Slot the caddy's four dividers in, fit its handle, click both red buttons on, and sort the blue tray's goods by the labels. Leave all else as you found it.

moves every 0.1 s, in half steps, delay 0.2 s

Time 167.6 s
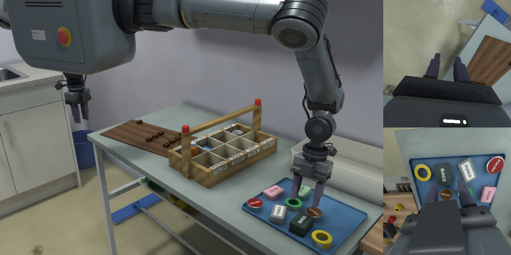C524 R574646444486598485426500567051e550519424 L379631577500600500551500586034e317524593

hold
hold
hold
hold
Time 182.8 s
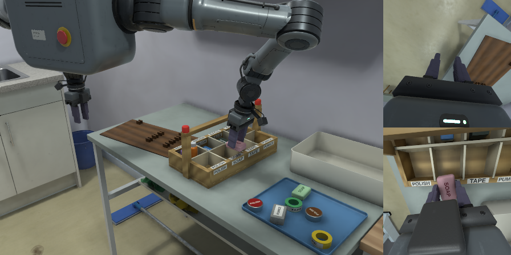C524 R530635524486598515572500569041e559526454 L379631577500600500551501586034e317524593

R489528514
R500518500500500500500
hold
hold
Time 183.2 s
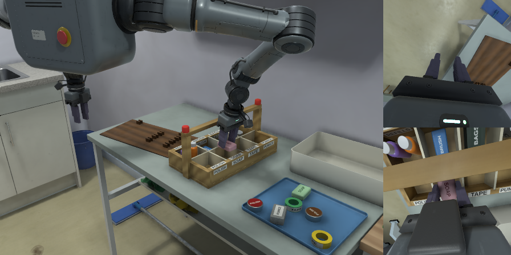C524 R526640529487598516576500565041e559529462 L379631577500600500551501586034e317524593

R502500499
hold
R500500500
hold
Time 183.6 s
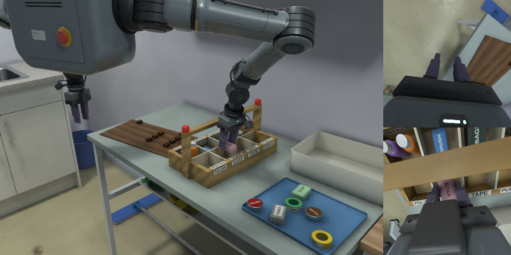C524 R526641529487598516575500566041e559529462 L379631577500600500551500586034e317524593

hold
hold
R497512504
R494526507
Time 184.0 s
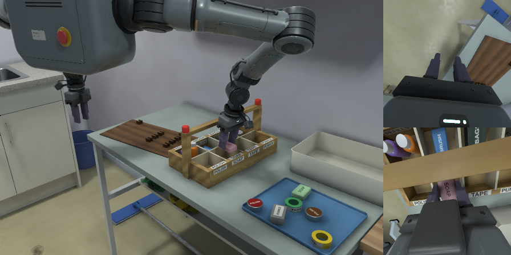C524 R526641529487598516575500566041e559529462 L379631577500600500551500586034e317524593

R494540507
R496552502
R498556501
R500554500
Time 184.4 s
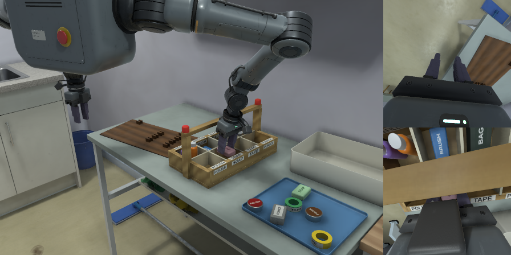C524 R525649531486598516575500566041e558534466 L379631577500600500551500586034e317524593

R500538500
R501520497500500500510
R502506499500500500508
hold
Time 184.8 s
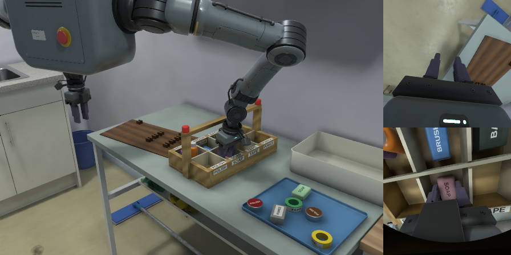C524 R525658531486598516575500566041e557538469 L379631577500600500551500586034e317524593

hold
hold
hold
hold
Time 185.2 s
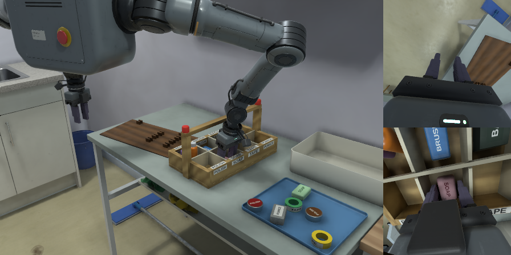C524 R525658531486598516575500566049e557539469 L379631577500600500551500586034e317524593

hold
R500482500
R500462500
R501438502e510464484
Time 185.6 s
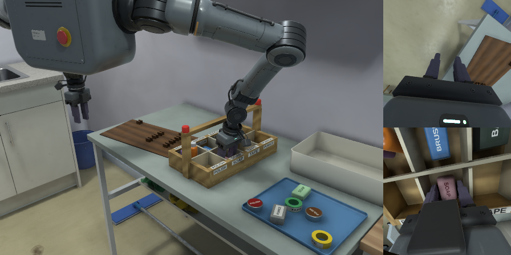C524 R525656530486598516575500566049e557538468 L379631577500600500551501586034e317524593

R505422496
R522430472
R543450445
R557478420
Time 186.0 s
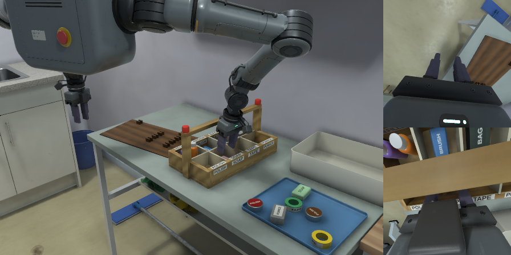C524 R527641528487598516575499566049e559529461 L379631577500600500551500586034e317524593

R567500411500500500511
R569512406
R570514405
R570514405500498500500
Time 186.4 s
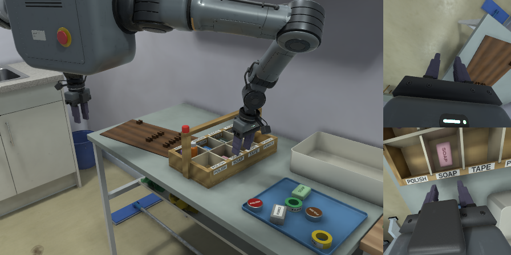C524 R541640510486598516575500566049e557524442 L379631577500600500551501586034e317524593

R570512405
R571512407
R571512407
R570512405
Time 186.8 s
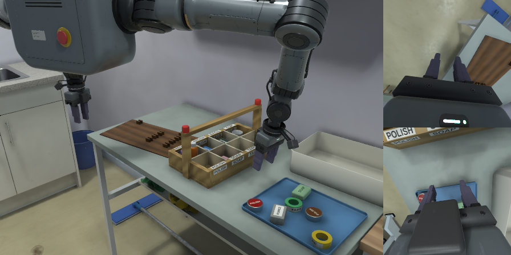C524 R556642489486598516575500566060e552519429 L379631577500600500551500586034e317524593

R570512405
R569512408500498500500
R569512408
R568510410
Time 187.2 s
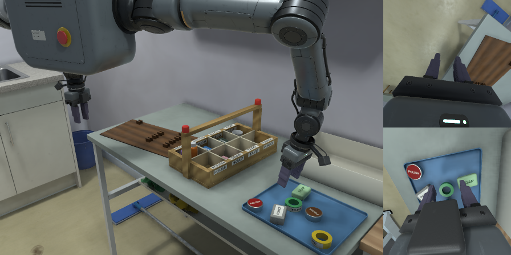C524 R572645468486598516574500567060e550517424 L379631577500600500551500586034e317524593

R562510416
R547508436
R530506460
R514502482
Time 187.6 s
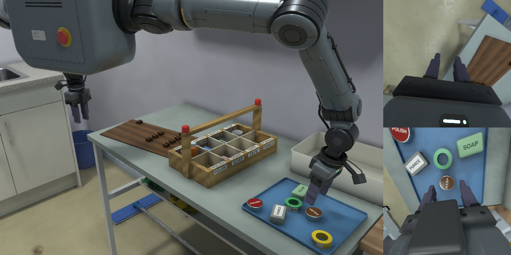C524 R585647451486598516574500567060e550518424 L379631577500600500551500586034e317524593

R505500496
hold
hold
hold
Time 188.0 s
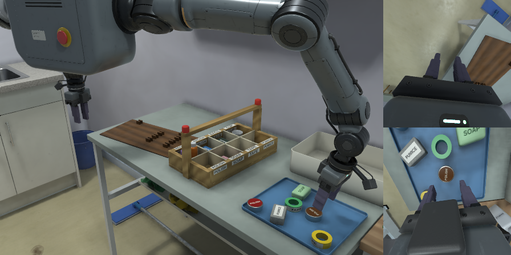C524 R587647448486598516574500567060e550519425 L379631577500600500551500586034e317524593

hold
hold
R496510506
R490522511
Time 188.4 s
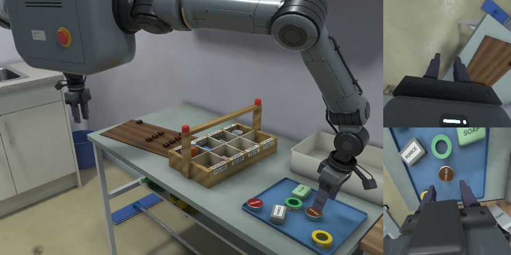C524 R587647448486598516574500567060e550519425 L379631577500600500551500586034e317524593

R481538520
R475550523
R482552517
R493544508
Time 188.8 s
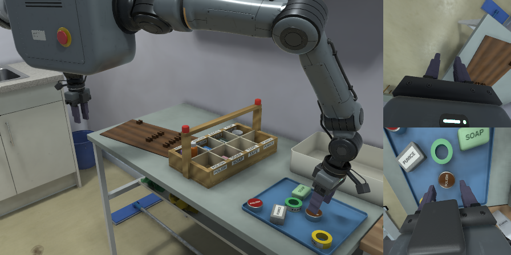C524 R583655452486598516574500567060e552523429 L379631577500600500551501586034e317524593

R500528500
R502514499
hold
hold
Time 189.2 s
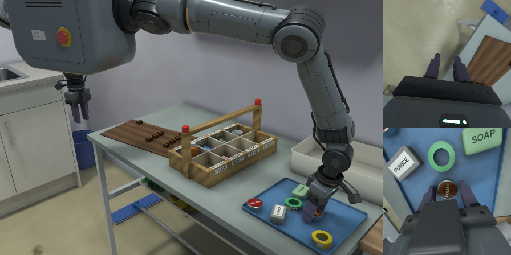C524 R582662453486598516574500567060e553527433 L379631577500600500551500586034e317524593

R500500500498498501484
hold
R501500502500500500500
hold
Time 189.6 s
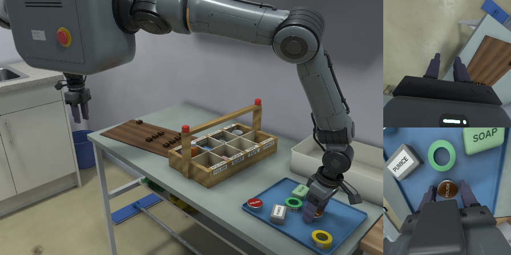C524 R582662453485598515574501568060e553527434 L379631577500600500551500586034e317524593

hold
hold
hold
hold
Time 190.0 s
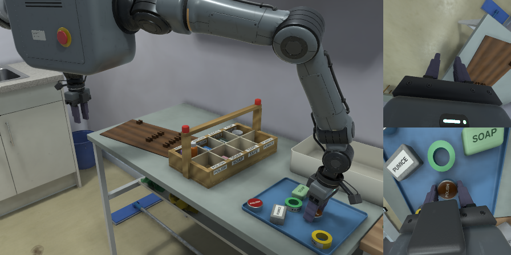C524 R582662453485598515574501567048e553527434 L379631577500600500551500586034e317524593

R500482500500500500494
R500460500
R501432497
R496410502500500500500
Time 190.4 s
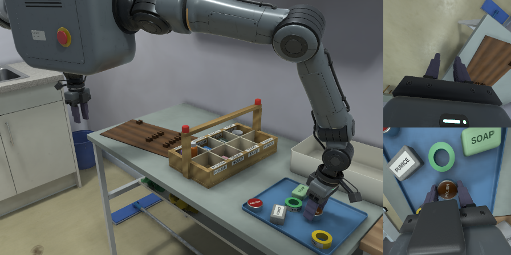C524 R582658453486598515574500567048e552524431 L379631577500600500551500586034e317524593

R483406515
R462416533
R437450554
R415484569
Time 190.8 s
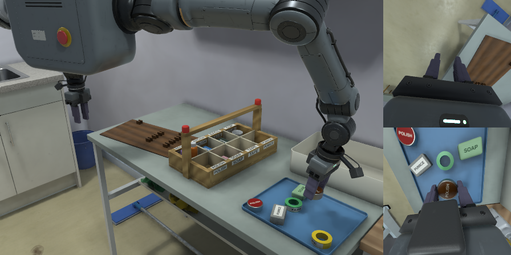C524 R579639456486598515574500567048e547513418 L379631577500600500551501586034e317524593

R408500576501502502500
R409500578e504510505
R410500576e510516511
R410500576
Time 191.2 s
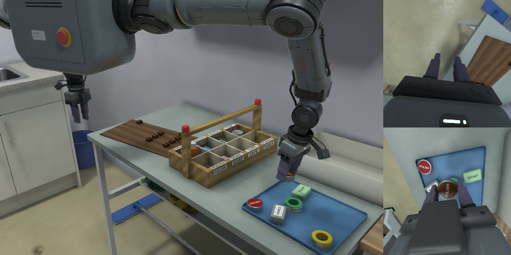C524 R559637472486598515574500567048e546512417 L379631577500600500551501586034e317524593

R410500576
R410500576
R409500574500502500500
R409500574
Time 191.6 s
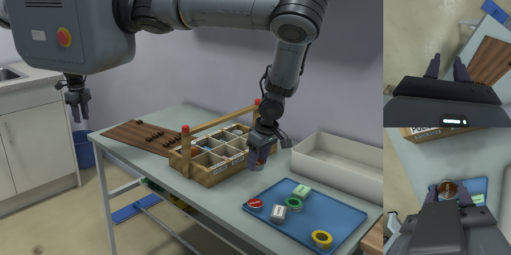C524 R539637489486598515574500567048e550517424 L379631577500600500551500586034e317524593

R410500576
R412500577e527540582
R414506571
R424512564
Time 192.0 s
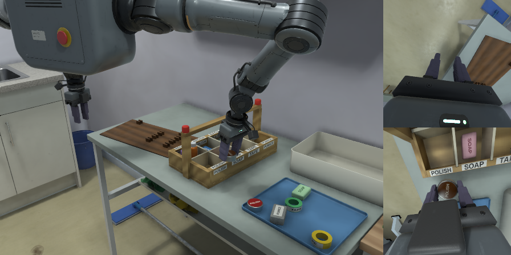C524 R519637505486598515575500566048e556525439 L379631577500600500551501586034e317524593

R452526538
R483532515
R500522500
hold
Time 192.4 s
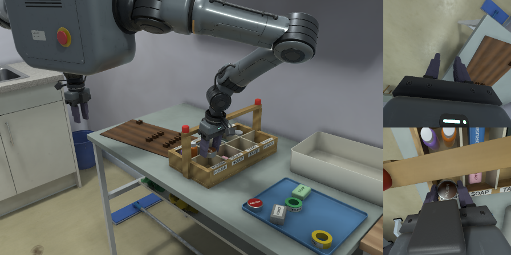C524 R508642514486598515575500566048e557533453 L379631577500600500551500586034e317524593

hold
hold
hold
hold
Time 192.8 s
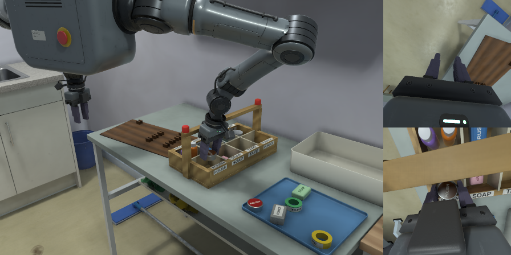C524 R509643514486598515575500566048e557534453 L379631577500600500551500586034e317524593

hold
R498512501
R497528504500502500500
R497542504
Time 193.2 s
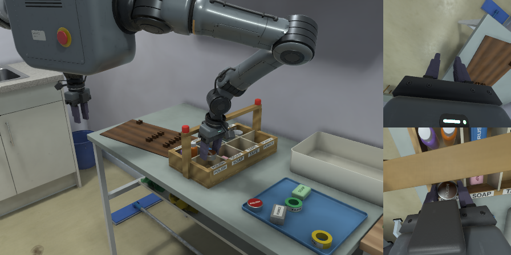C524 R509644514486598515575500566048e557534454 L379631577500600500551500586034e317524593

R498552501
R500556500
R500552500502500499500e494522520
R500534500
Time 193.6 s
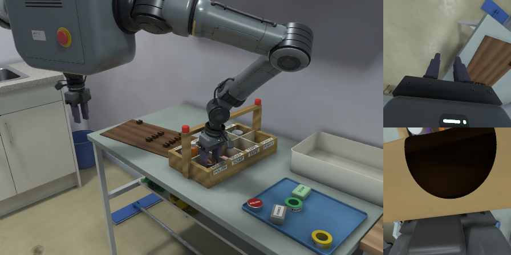C524 R508654515486598515576500566048e556540457 L379631577500600500551500586034e317524593

R501518502500500500510
R502506499500500500507
hold
hold
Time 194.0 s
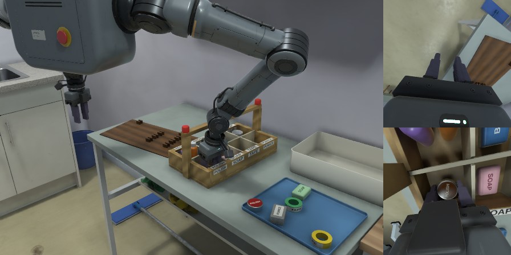C524 R508660515486598516576500566053e555542459 L379631577500600500551500586034e317524593

hold
hold
hold
hold
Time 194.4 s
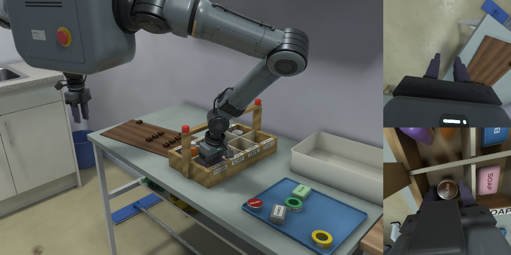C524 R508660515487598516575500566055e555542459 L379631577500600500551501586034e317524593

R500486500
R500468500
R500444500
R502426499
